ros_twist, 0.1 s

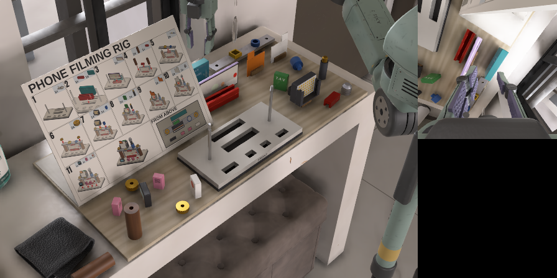R 790 100 161, 0 0 -100, 86 50 0, 40. Base. Camera -235 953 1039, 56 -48 -68, -65 -76 0

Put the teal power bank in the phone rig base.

twist: {linear: {x: 0.055, y: 0.017, z: -0.063}, angular: {x: 0.01, y: 0.03, z: -1.15}}
gripper: {position: 0.040}
cmd_vel: {linear: {x: 0.000, y: 0.000}, angular: {z: 0.00}}
